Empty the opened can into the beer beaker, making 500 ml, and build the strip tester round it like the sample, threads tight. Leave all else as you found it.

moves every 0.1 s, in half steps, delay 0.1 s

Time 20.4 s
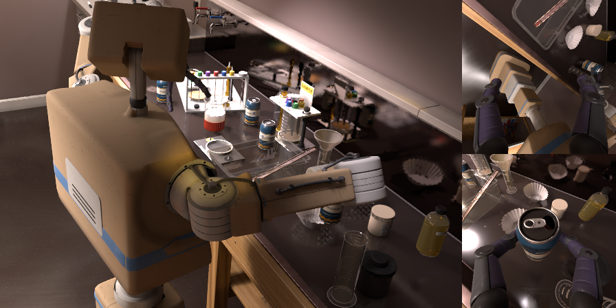C531 R588706550541558570587499450057t500462646i500535646e574631455 L479678634543585469583450478126t500574646i500426647e410622618

R437470519500486500500
R457482511500490500500
R478490504
hold
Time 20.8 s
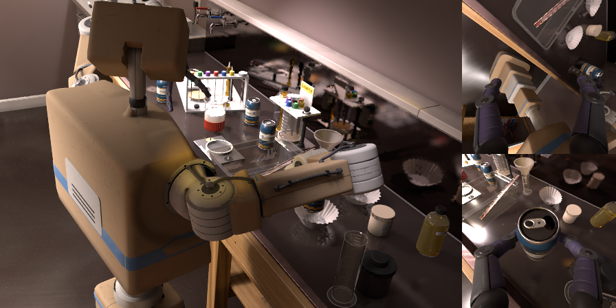C531 R578702553535558573590499457057t500462646i500535646e573629457 L479678634543585469583450478126t500574646i500426647e410622618

hold
hold
hold
hold
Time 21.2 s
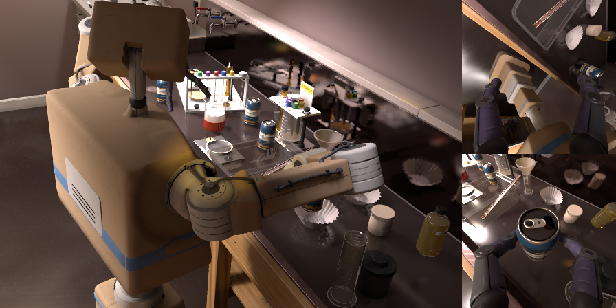C531 R578702553535558573590499457057t500462646i500535646e573629457 L480678634543585469583450478126t500574646i500426647e410622618

hold
hold
B501503500
B503508501
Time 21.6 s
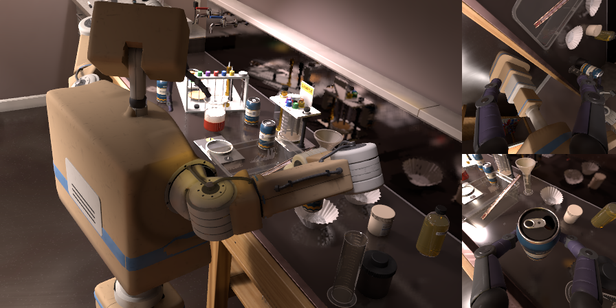C531 R578702553535558573590499457057t500462646i500535646e573629457 L480678634543585469583450478126t500574646i500426647e410622618

B506514501
B508519501
B510524501
B512529501
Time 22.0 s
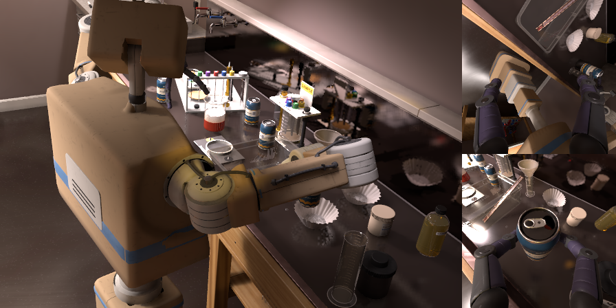C531 R576702560535558573590499457057t500462646i500535646e571629463 L478678640543585469584450478126t500574646i500426647e408622623

B513534501
B515540502
B517544502
B520549502
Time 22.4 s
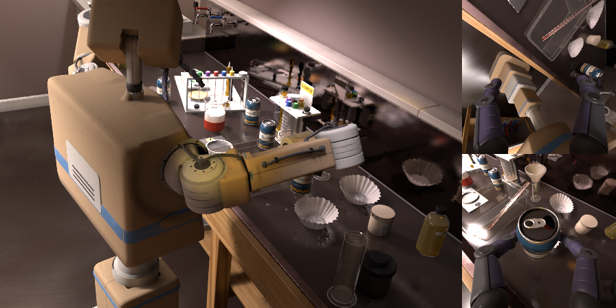C531 R571702577535558573591499458057t500462646i500535646e567629478 L473678656543585470584450478126t500574646i500426647e404622638

B521552502
B522555502
B523558503
B525561503
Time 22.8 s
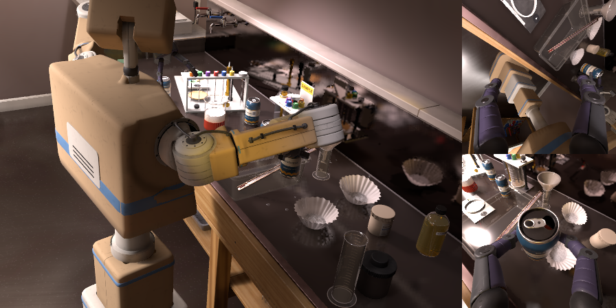C531 R565702601534559574591499458057t500462646i500535646e562629502 L466678680543585470584450479126t500574646i500426647e397622660

B526565503
B526566503
B527568503
B528569503
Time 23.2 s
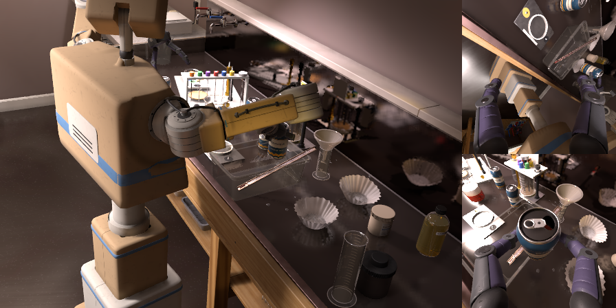C531 R555702635533559574591499459057t500462646i500535646e552629539 L455678713544585470584450479126t500574646i500426647e386622696

B528569503
B528570503
L500496494 B528571503
B527568503
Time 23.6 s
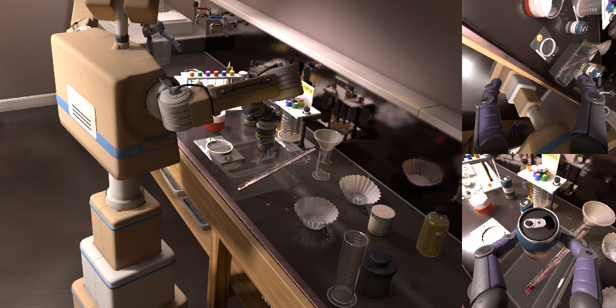C531 R547702663533559574592499460057t500462646i500535646e546629563 L447678740544585470584450480126t500574646i500426647e379622719

B528570503
B526567503
B526565503
B525562503
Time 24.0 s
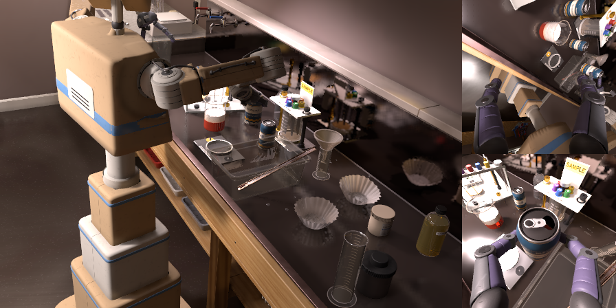C531 R537702698532559574592499461057t500462646i500535646e536629602 L435678774544585471584450481126t500574646i500426647e366622755

B524560502
B523558502
B522554502
B520551502
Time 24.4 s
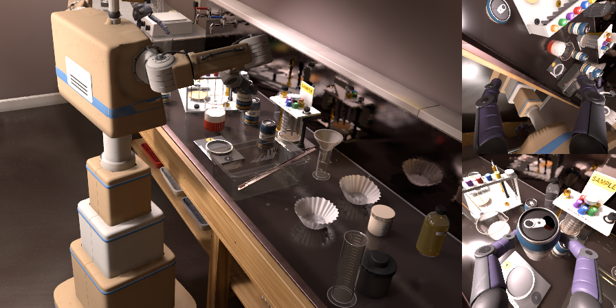C531 R530702721532558575592499461057t500462646i500535646e530629621 L428678797544585471584450481126t500574646i500426647e360622775

B518546502
B517542502
B515538502
B513532502
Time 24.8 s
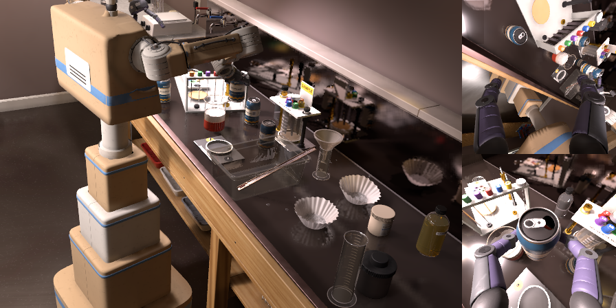C531 R523702742531559575592499462057t500462646i500535646e524629643 L421678817545585471584449482126t500574646i500426647e353622795

B511528501
B509522501
B507518501
B505512501
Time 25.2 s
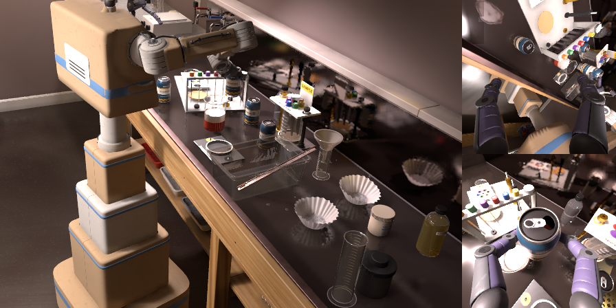C531 R519702754531559575593499462057t500462646i500535646e520629656 L417678828545585472585450482126t500574646i500426647e348622807

B502506500
hold
hold
hold
